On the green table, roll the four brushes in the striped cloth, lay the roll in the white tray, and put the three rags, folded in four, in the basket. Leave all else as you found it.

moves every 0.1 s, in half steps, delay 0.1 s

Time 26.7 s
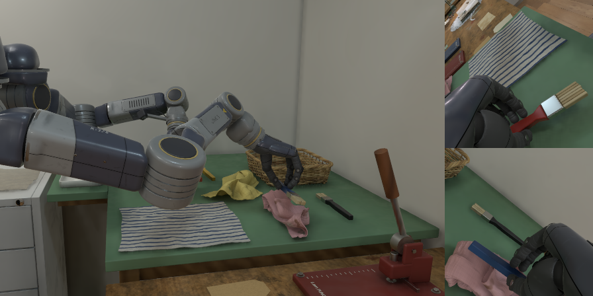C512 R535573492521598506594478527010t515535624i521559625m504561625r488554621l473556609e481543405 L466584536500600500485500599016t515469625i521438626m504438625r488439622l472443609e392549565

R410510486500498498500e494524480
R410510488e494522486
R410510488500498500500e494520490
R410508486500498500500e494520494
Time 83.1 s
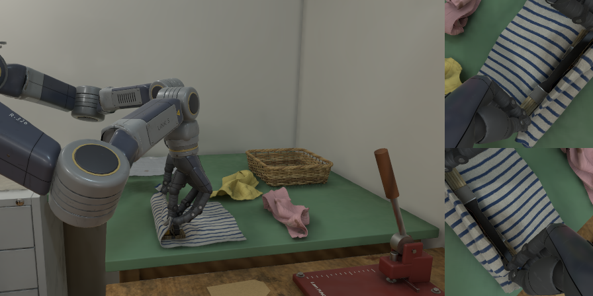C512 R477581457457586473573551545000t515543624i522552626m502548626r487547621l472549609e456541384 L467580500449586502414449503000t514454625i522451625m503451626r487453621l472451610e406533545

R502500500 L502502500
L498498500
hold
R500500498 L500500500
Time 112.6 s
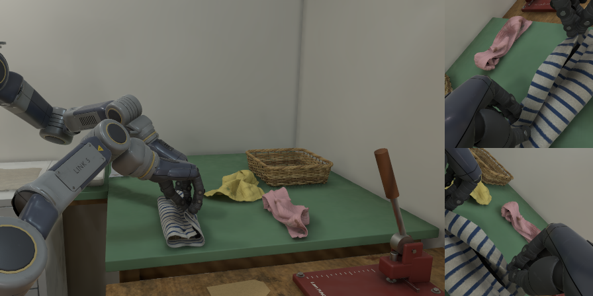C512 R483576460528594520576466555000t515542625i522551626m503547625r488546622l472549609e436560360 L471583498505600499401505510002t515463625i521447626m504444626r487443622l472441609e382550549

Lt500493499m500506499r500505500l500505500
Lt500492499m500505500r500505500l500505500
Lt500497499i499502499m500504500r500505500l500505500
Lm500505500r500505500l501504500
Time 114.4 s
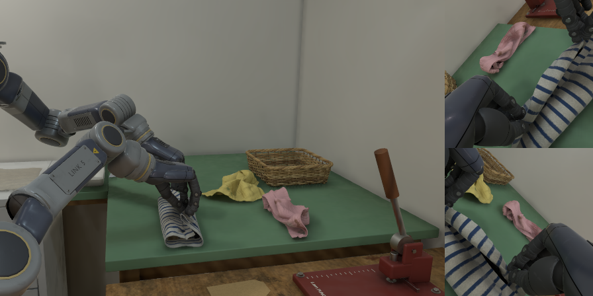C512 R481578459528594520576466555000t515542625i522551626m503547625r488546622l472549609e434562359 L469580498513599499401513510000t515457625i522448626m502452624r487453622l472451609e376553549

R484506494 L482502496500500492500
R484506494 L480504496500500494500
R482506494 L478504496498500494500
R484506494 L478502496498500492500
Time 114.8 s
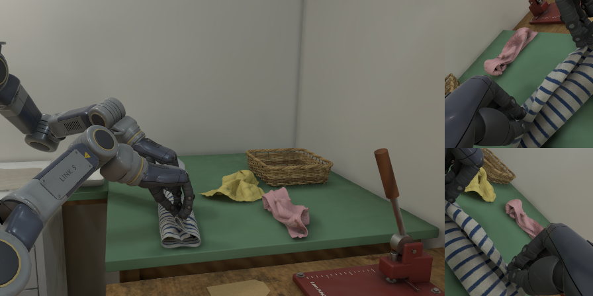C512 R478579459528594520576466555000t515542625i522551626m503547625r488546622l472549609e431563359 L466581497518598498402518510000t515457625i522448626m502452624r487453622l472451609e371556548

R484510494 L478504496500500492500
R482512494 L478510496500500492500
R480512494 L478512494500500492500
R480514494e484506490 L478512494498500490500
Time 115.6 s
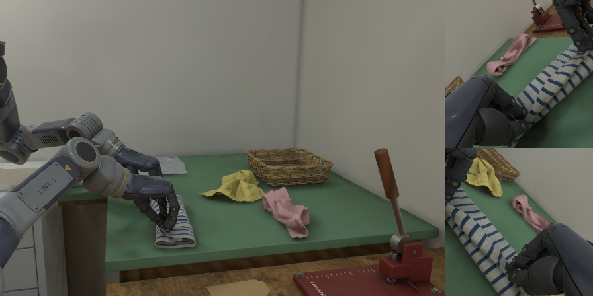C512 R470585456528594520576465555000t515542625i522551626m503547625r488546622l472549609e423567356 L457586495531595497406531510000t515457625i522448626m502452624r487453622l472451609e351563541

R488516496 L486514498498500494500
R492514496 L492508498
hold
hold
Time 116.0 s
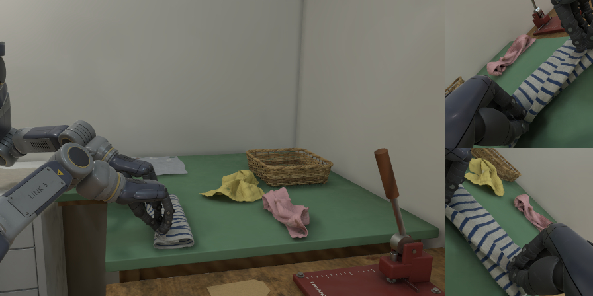C512 R468586456529594521576465555000t515542624i522551626m503547625r488546622l472549609e422567355 L455588494534594496407535509000t515457625i522448626m502452624r487453622l472451609e347564539

hold
hold
R500508498
R502506498t504531484i497482491m502494496r499504500l499503500
R502504498t502509495i499499499m501506499r499511501l499508501
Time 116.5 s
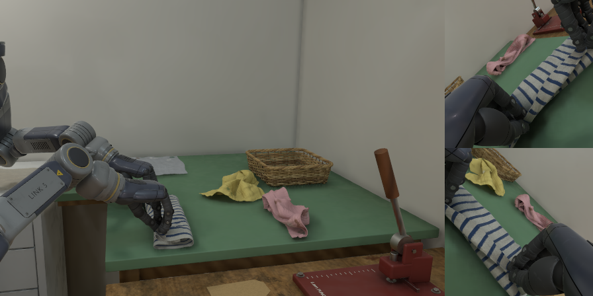C512 R468586456529594521576465555000t515542624i522551626m503547625r488546622l472549609e422567355 L456588494534594496407534509000t515457625i522448626m502452624r487453622l472451609e348564539

R500502498t500490500i499511500m500515500r500514501l500517500
R500500498t500484500i499514500m501513499r500515500l500513500
R500496500t501482501i498515499m501515500
R500494500t500491500i499511498m501508500r500506499l501505500
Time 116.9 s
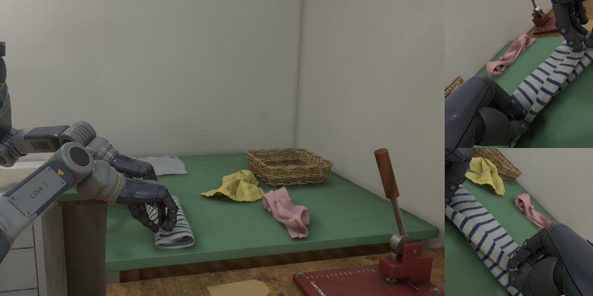C512 R468586456528594520576466555008t515536624i521560626m504559625r487560622l472563609e422567355 L456589495534594496406534509000t515457625i522448626m502452624r487453622l472451609e347564539

R498490498t500498500i499504499m500503501l501504500
R498480494500496500500t500497500i500502500m500503501r500505500l501507500
R500468490500492500500
R502462488500490500500
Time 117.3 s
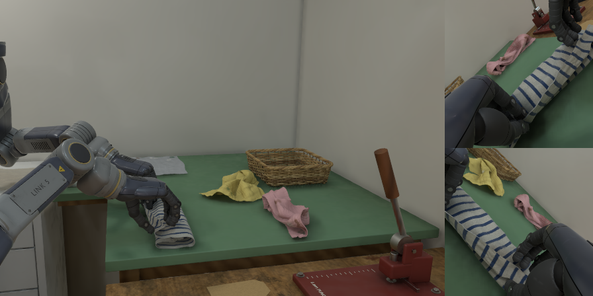C512 R468584455528594520575466556026t515527624i520569625m504567625r487567621l473569609e423566355 L456588495534594496406534509000t515457625i522448626m502452624r487453622l472451609e347564539

R504464486502488500500i501499501
R514476478504480496500
R526492466508470494500i500499500e498434424
R532498460510466494500e502410414
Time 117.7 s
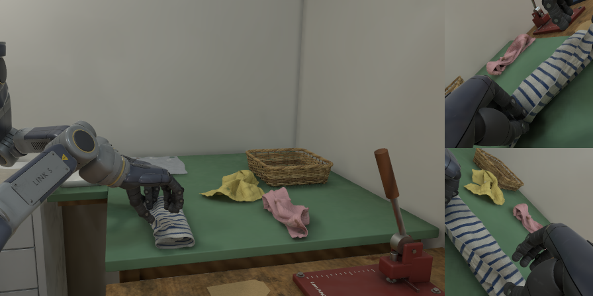C512 R470577452526593524569464564030t515524624i521569626m504569626r487570622l473572609e426560348 L456589495534594496406534509000t515457625i522448626m502452624r487453622l472451609e347564539

R532498460510466494500e514388422
R530498462510468494500
R528498466510468494500
R528500470508472496500
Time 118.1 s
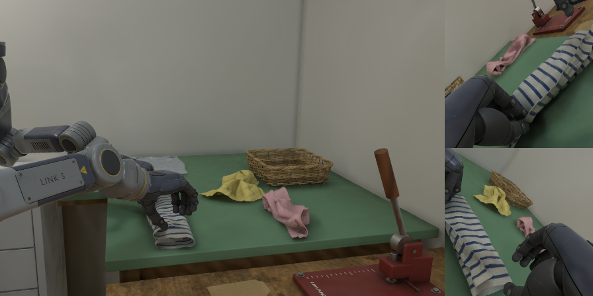C512 R477577445523590537549457576030t515524624i521569625m504569626r487570622l473572609e429536332 L456588494534594496406534509000t515457625i522448626m502452624r487453622l472451609e347564539

R530496470508476494500
R530492472510478494500e560346564
R526498478512476496500
R522508484512472496500
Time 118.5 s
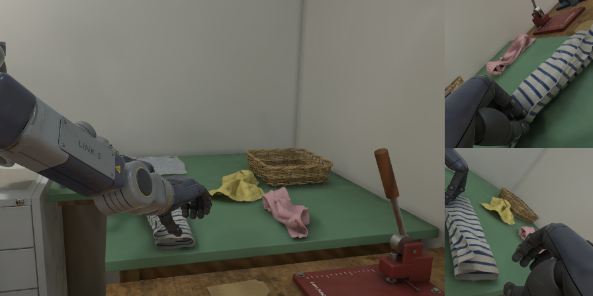C512 R484576438518587546532451581030t515524624i521569625m504569626r487570622l473572609e443498337 L456588494534594496406534509000t515457625i522448626m502452624r487453622l472451609e347564539

R518516486514470498500e530512534
R518516486514470498500e522538518
R520518486514470498500e520548516
R520518488514470498500e522558520
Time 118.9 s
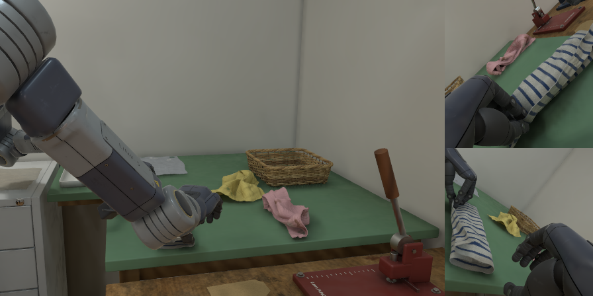C512 R489579435509581557513442580030t515524624i521569625m504569626r487570622l473572609e449497345 L456589494534594496406534509000t515457625i522448626m502452624r487453622l472451609e347564539

R520518488514472498500e520566520
R520516488512474498500e516566524
R512510492508482500500e510544518
hold
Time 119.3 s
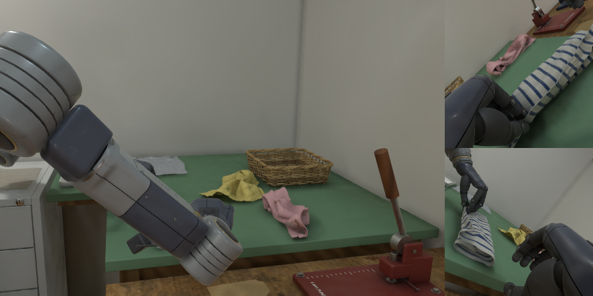C512 R493583433495575566494434574030t515524624i521569625m504569626r487570622l473572609e453512350 L456588494534594496406534509000t515457625i522448626m502452624r487453622l472451609e347564539

hold
hold
R498500500
hold
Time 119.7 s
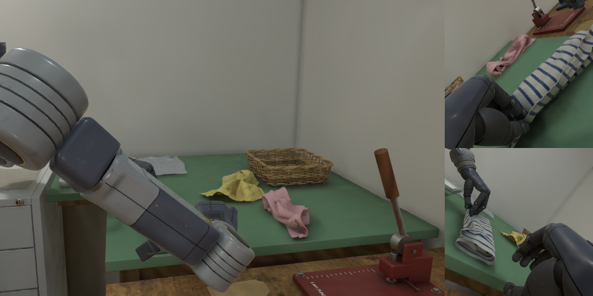C512 R493583433494574567494433574030t515524624i521569625m504569626r487570622l473572609e453512351 L456588494534594496407534510000t515457625i522448626m502452624r487453622l472451609e347564539

R496496502496506500500t500492500i500508500m500508500r500508500l500508500
R488486506490516500500t500484500i500517500m500516500r500513500l500516500e478478466
R482478508486526502500t500477500i500524500m500521500r500521500l500519499e466472452 Le500498500
R482476508484528502500t500474500i500526500m500522501r500522501l500519495e464474452
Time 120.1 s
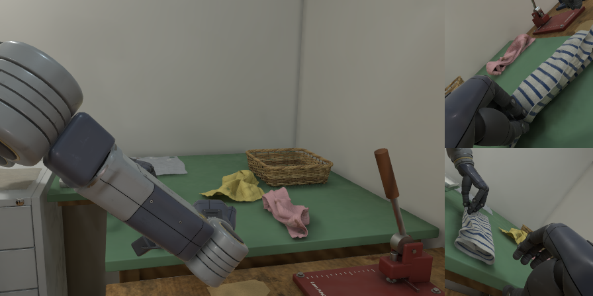C512 R493582433498577564498436577044t515517624i521576625m504577626r487577622l473580610e451510347 L456589494534594496406534510000t515457625i522448626m502452624r487453622l472451609e347564539

R482476508484528502500t500478498i500521498m500522499r500524500l501513495 Le504498504
R484476510484530502500t500487498l499512494
R484478510484530502500
R484476510484528502500
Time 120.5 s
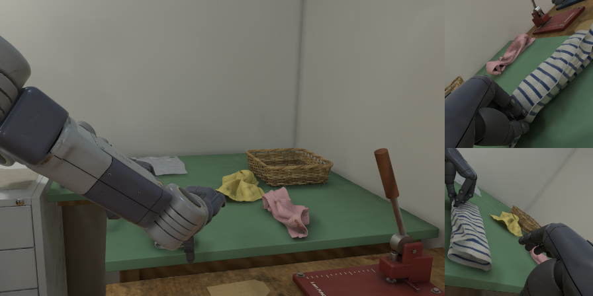C512 R490578435509584554516445582096t515489623i521603625m504604625r487605622l473601604e444504338 L456589494534594496406534509000t515457625i522448626m502452624r487453622l472451609e347564540

R482480516486528504500 L498498500
R480486526486530508500
R480490534486532510500
R478494540486532512500
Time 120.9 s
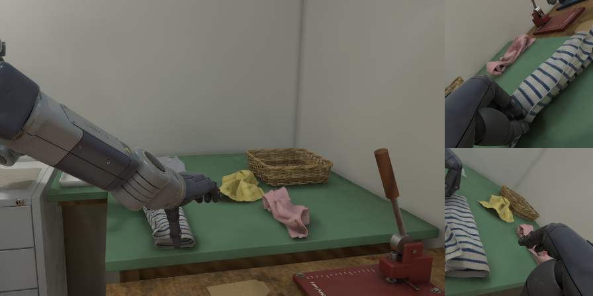C512 R486574438516590541536456582096t515488623i521602625m504606625r487607622l472601604e441500335 L456588494534594496406534510000t515457625i522448626m502452624r487453622l472451609e348564540

R478494540486534512500e518552514
R480494538484534512500e528550526
R480492538486532512500
R480492538486532512500
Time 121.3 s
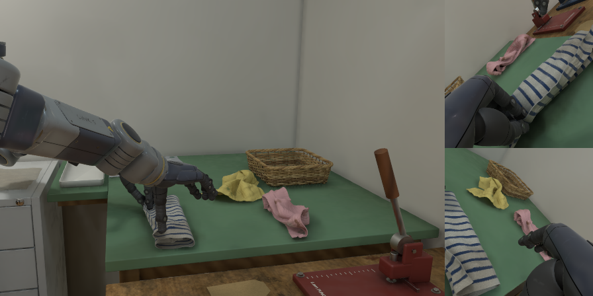C512 R482573446516595527560469574096t515488623i521602625m504606625r487607622l472601604e445509339 L456588494534594496406534509000t515457625i522448626m502452624r487453622l472451609e348564540

R480494538486534512500
R480494538484534512500
R482494538484532512500e550488590
R482492536486532512500
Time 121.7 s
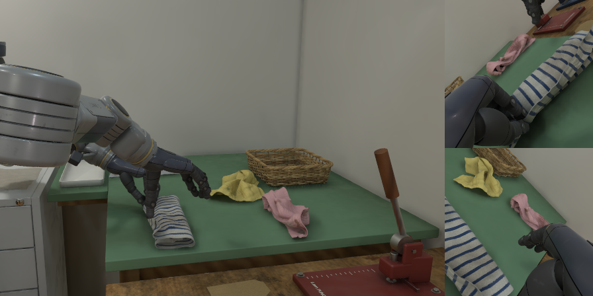C512 R477572454512598513579483559096t515488623i521602625m504606625r487607622l472601604e455514353 L456588494534594496406534509000t515457625i522448626m502452624r487453622l472451609e348564540

R482498534488528512500
R486512528492518510500
R490526522494512508500
R494528520496510508500
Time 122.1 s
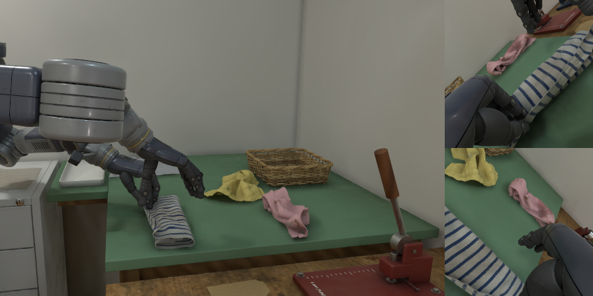C512 R473573462504600502590496543096t515488623i521602625m504606625r487607622l472601604e462514373 L456588495534594496406534509000t515457625i522448626m502452624r487453622l472451609e348564540

R494522518496506506500
R496510508
R498502500
hold
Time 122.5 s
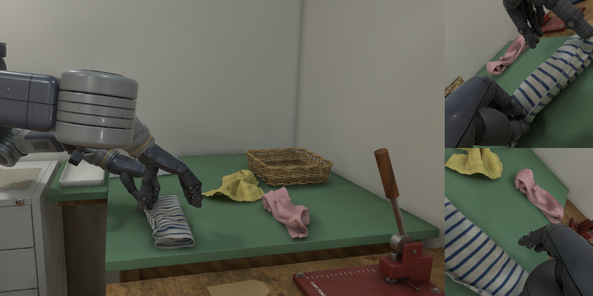C512 R472577465500600500592500539096t515488623i521602625m504606625r487607622l472602604e463515377 L456588495534594496406534509000t515457625i522448626m502452624r487453622l472451609e348564540

R498500498
hold
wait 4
R498498498500502500500
hold
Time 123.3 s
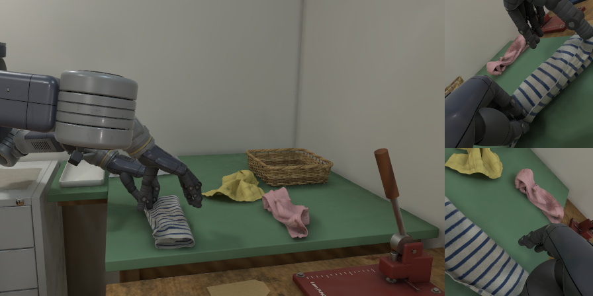C512 R472577465500600500592500540096t515488623i521602625m504606625r487607622l472602604e463516377 L456588495534594496406534509000t515457625i522448626m502452624r487453622l472451609e348564540

hold
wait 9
Rl500502499
hold
hold
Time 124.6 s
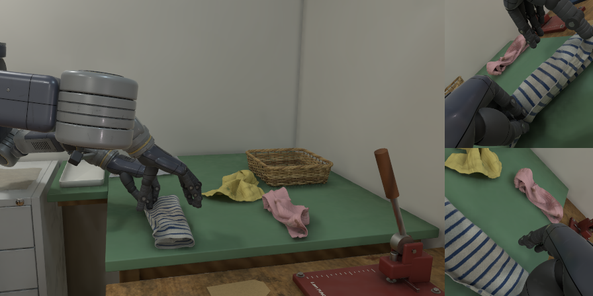C512 R472577465500600500592500539096t515488623i521602625m504606625r487607622l472603603e463516377 L456588495534594496406534509000t515457625i522448626m502452624r487453622l472451609e348564540

hold
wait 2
R502516500
R504534502e500510504
R506540502
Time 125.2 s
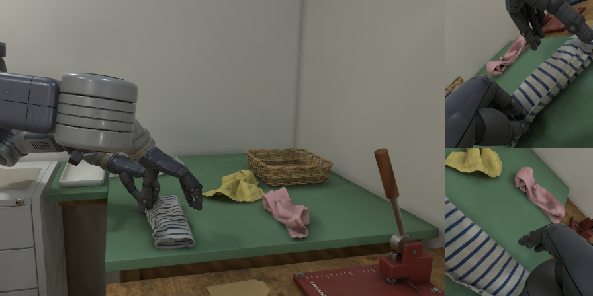C512 R472579465500600500592500539096t515488623i521602625m504606625r487607622l472604602e463516377 L456588495534594496407534509000t515457625i522448626m502452624r487453622l472451609e348564540

R506536502
R502532500
R500526498
R498524498
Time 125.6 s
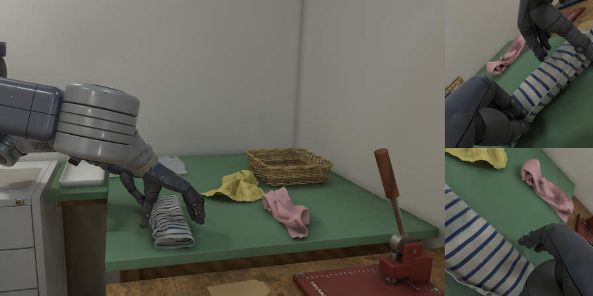C512 R474587466500600500592500539096t515488623i521602625m504606625r487607622l472604602e462520379 L456588495534594496406534509000t515457625i522448626m502452624r487453622l472451609e348564540

R498522498
R498514500
hold
hold
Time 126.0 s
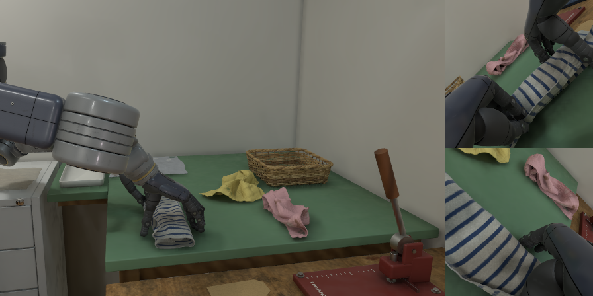C512 R474591466500600500592500539096t515488623i521602625m504606625r487607622l472604602e462523379 L456588495534594496406534509000t515457625i522448626m502452624r487453622l472451609e348564540

Rt500509501i500498500m500495500r500496500l500497502
Rt500517501i500490500m500487500r500488500l500491505
Rt500516501m500487501
Rt500513500i501494498m500487500r500490499l501491504
Rt500514500i501492499m500488500r500489500l501491503
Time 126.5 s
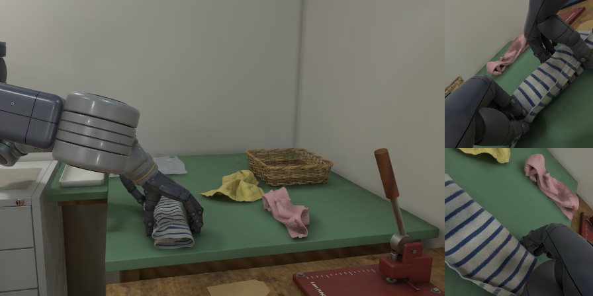C512 R474591466500600500592500539076t515502624i520593626m504595625r487597622l472597606e462523379 L456588495534594496406534509000t515457625i522448626m502452624r487453622l472451609e348564540

Rt500514500i500488500m500488500r500489500l500490502
Rt500507500i500486500m500488500r500488500l500488501
Rt500504500i500488500m500495500r500488500l500489500
Rt500502500i500495500m500495500r500495500l500496500
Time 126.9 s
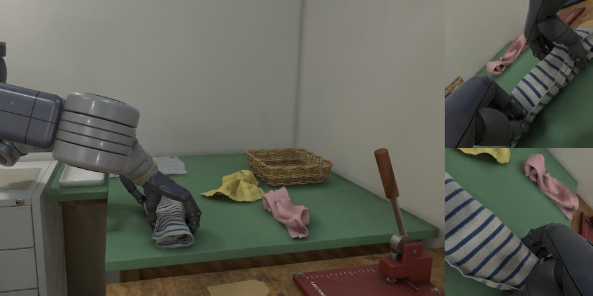C512 R474591466500600500592500539051t515515624i521582625m504581625r487584622l473584609e462523379 L456588495534594496406534509000t515457625i522448626m502452624r487453622l472451609e348564540

Rt500503500i500495500m500496500r500495500l500497500
Ri500495500
Rt499500500i500498500m499500500r500497500l500497500
Rt500507499i500496499m500499499r500496500l500497500
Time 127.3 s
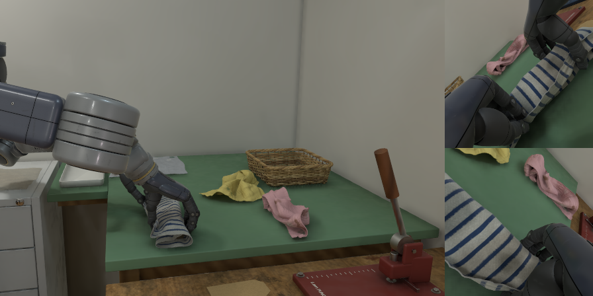C512 R474591466500600500592500539050t515513625i521579626m504577625r487576622l473578609e462523379 L456588495534594496406534509000t515457625i522448626m502452624r487453622l472451609e348564540

Rt501515498i500493499m500497499l500497500
Rt501520497i500490499m500495499
hold
Rl500499500
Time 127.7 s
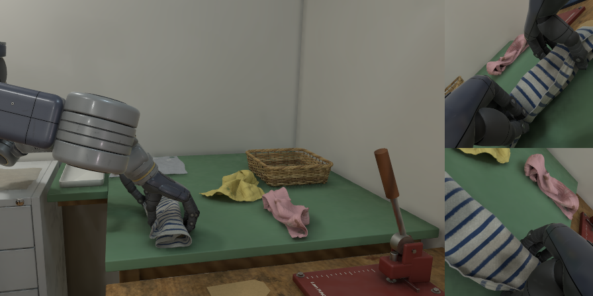C512 R474591466500600500592500539049t516514624i521579625m504577625r487574622l473575609e462523379 L456588495534594496406534509000t515457625i522448626m502452624r487453622l472451609e348564540

Ri499490499m500494499r501497499
Rt500519497l500499500
Rl500499500
Ri500489498
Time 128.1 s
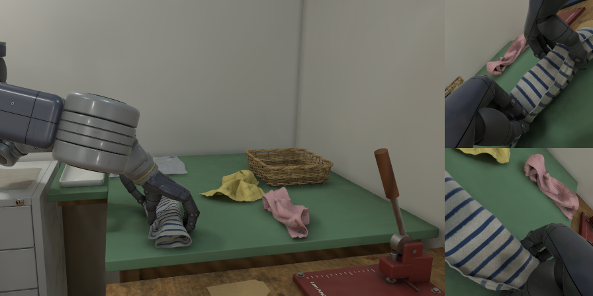C512 R474591466500600500592500539048t516514624i521578626m504576625r488574622l472574609e462523379 L456588495534594496406534509000t515457625i522448626m502452624r487453622l472451609e348564540

hold
hold
hold
Rm500494499l500499500
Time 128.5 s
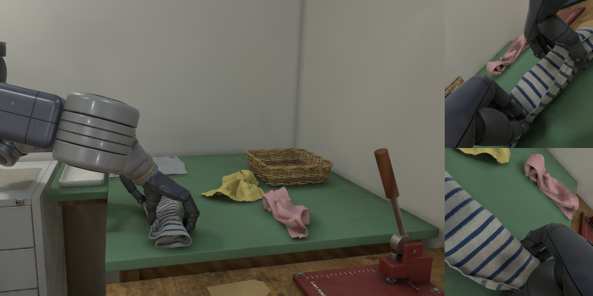C512 R474591466500600500592500539047t515514624i521577625m504576625r488573622l472573609e462523379 L456588495534594496406534509000t515457625i522448626m502452624r487453622l472451609e348564540

hold
Rt501520497
hold
hold
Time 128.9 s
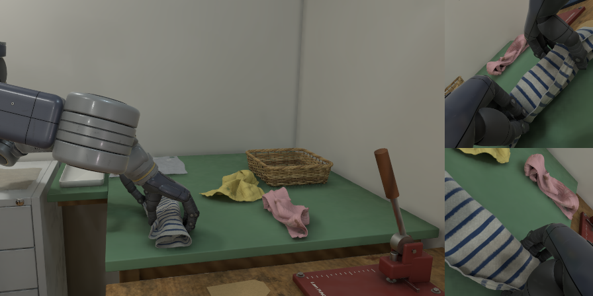C512 R474591466500600500592500539047t515514624i521577625m504576625r488573622l472572609e462523379 L456588495534594496406534509000t515457625i522448626m502452624r487453622l472451609e348564540

hold
hold
hold
hold
hold
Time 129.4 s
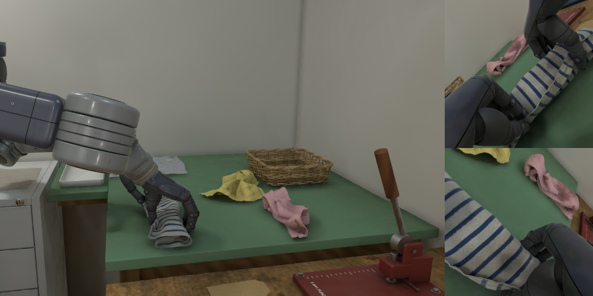C512 R474591466500600500592500539047t516515625i521577625m503576625r488573622l472572609e462523379 L456588495534594496406534509000t515457625i522448626m502452624r487453622l472451609e348564540

L496502498
L492502498
L490502498
L490504498
L492504498
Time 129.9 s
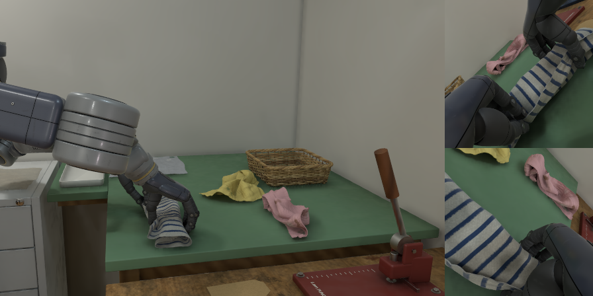C512 R474591466500600500592500539047t516515625i521577625m503576625r488573622l472572609e462523379 L455589494534594496406534509000t515457625i522448626m502452624r487453622l472451609e346564539

L492504498
L490502498
L490502500
L490502500
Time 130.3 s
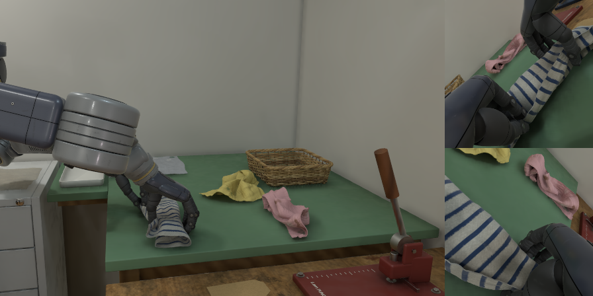C512 R474591466500600500592500539046t516515625i521577625m503576625r488574622l472572609e462523379 L453590494534594496407534509000t515457625i522448626m502452624r487453622l472451609e344563539

L490502498
L490500498
L490502498
hold
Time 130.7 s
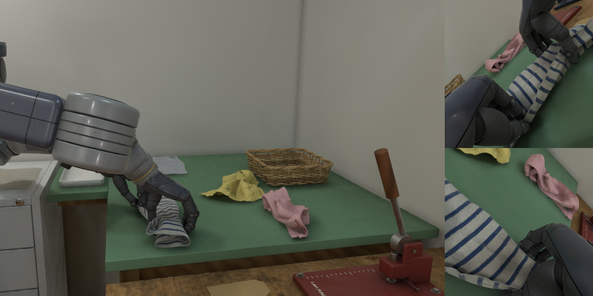C512 R474591466500600500592500539046t516515625i521577625m503576625r488574622l472572609e462523379 L451590494534594496407534509000t515457625i522448626m502452624r487453622l472451609e342563539

hold
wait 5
Rt500519497r500498500
Rt499511499i500497500m501499500r500503500l500504501
Rt499499500i500505501m501506500r500510500l500512501
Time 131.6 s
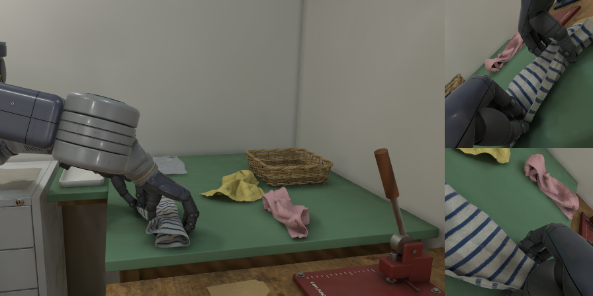C512 R474591466500600500592500539046t516515625i521576625m504576625r488574622l472572609e462523379 L451591494534594496407534509000t515457625i522448626m502452624r487453622l472451609e342563539

Rt499493500i500509501m500510500r500513500l500515500
Rt499491500i500509500m500510500l501509499
Rm500505500l500505499
Rt500497500i500502500l500502499
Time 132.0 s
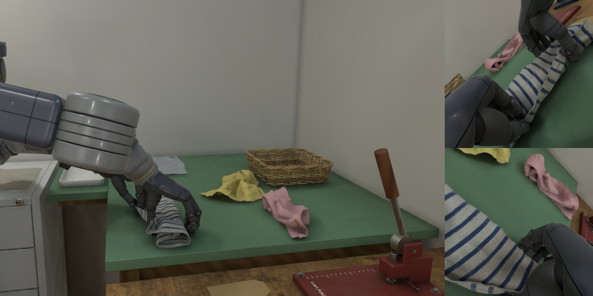C512 R474591466500600500592500539064t515507625i521587626m504587626r488587622l473587610e462523379 L451591494534594496406534509000t515457625i522448626m502452624r487453622l472451609e342563539

hold
Ri500499500
Rt500501500
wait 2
R498494498
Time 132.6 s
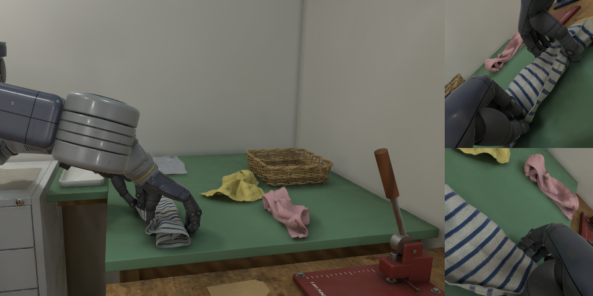C512 R474591466500600500592500539064t515507625i521586626m504586626r488587622l472589609e462523379 L451591494534594496406534509000t515457625i522448626m502452624r487453622l472451609e342563539

R498478498502498498500
R500464496502496498500e502476492
R498460496500496498500e504470490
R498458498502496496500e502474494
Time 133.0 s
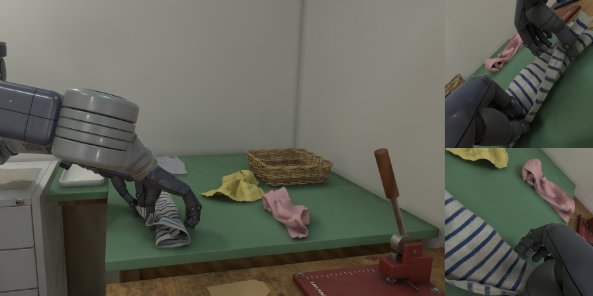C512 R474587465501600500592499540064t515507625i521586626m504586626r488587622l472589609e462521378 L451591494534594496407534510000t515457625i522448626m502452624r487453622l472451609e342563539

R498458498
R496462494502496496500t500505500i500495500m500494500r500494500l500493500
R490476488502494494500t500511500i500489500m500488500r500488500l500487500
R486488484504492492500t500511500i500489500m500488500r500488500l500488500
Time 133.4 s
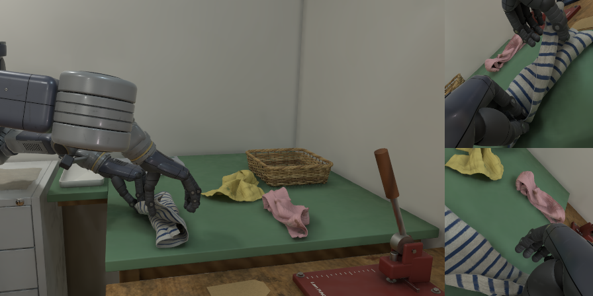C512 R473578465504600502590496542062t515508625i521585626m504585626r488586622l472587609e462516376 L451591494534594496407534509000t515457625i522448626m502452624r487453622l472451609e342562539

R484494482504492492500t500510500i500495500m500494500r500495500l500495500
R484494480504490492500t500503500i500495500m500496500r500496500l500498500
R484492480504490492500t500503500
R484492482504490492500t500502499i500496499m500497499r500492500l500493500
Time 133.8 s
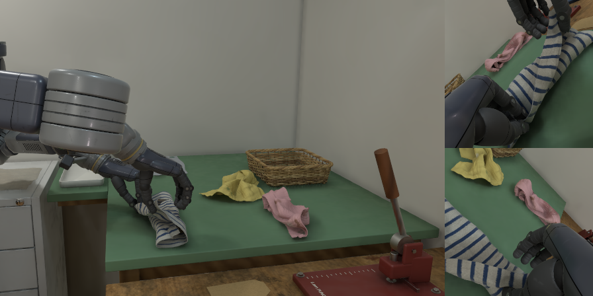C512 R471576461510599505587489548040t515520625i521575626m504574626r488575622l472576609e461515370 L451591494534594496407534509000t515457625i522448626m502452624r487453622l472451609e342562539

R484492482504492492500t500502500i500499500m500499500r500495500l500496500
R486494482504492494500r500501500l500501500
Ri500501500
hold
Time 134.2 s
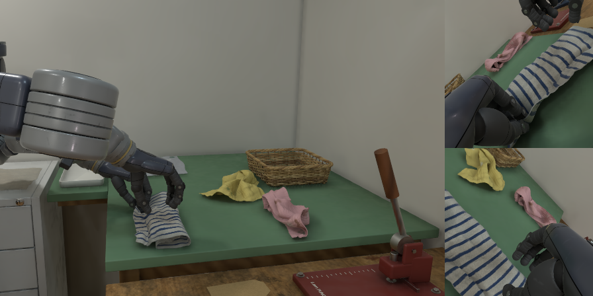C512 R468575457515598509583483554035t515522625i521572626m504572626r488571622l472573609e459516363 L451591494534594496407534509000t515457625i522448626m502452624r487453622l472451609e342562539

R498498500
Re502492500
hold
hold
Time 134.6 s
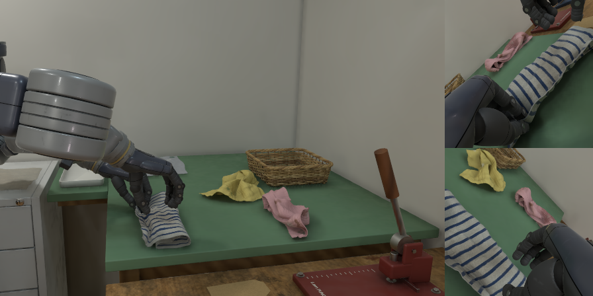C512 R468575457515598509583483554035t515522625i521572625m504572626r488573622l472575609e459515363 L451591494534594496406534509000t515457625i522448626m502452624r487453622l472451609e342562539

hold
R494508498t500506499i500496500m500494499r500495500l500495500 L498498500502500506500t505462479i496524489r500499500l500499500
R488516498498498504500 L498496500502500512500t503477489i498513494m502501498r500493501l499494501
R484520500496496506500t500505500i500496500r500495500l500495500 L498496498502500516500t501501498i499496499m502489501r499487500l498486501
